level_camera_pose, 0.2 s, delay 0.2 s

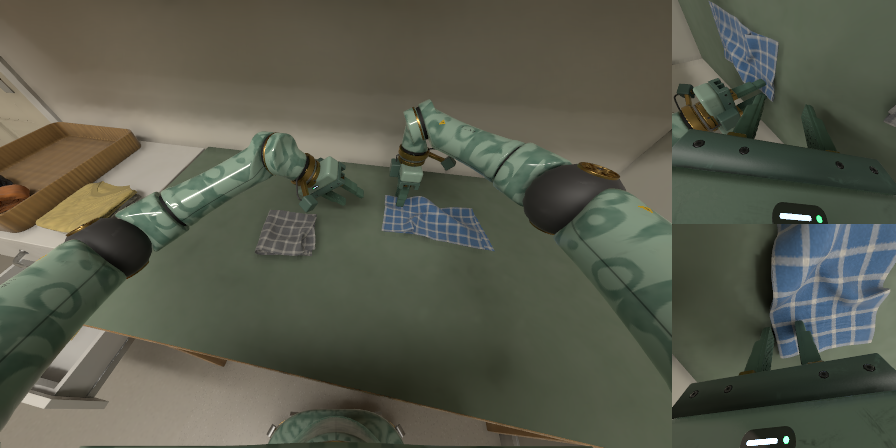R 181 439 463, -2 100 -5, -12 -5 -99, 29. L 34 382 407, 72 67 16, -69 68 25, 50. Base. Head 0 50. Camera 1252, 0 77 64, 100 0 0
R545610366498600495488495401029 L509595352572567516431568525050 B500500500 E500500

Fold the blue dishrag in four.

R545610365498600495487495401018
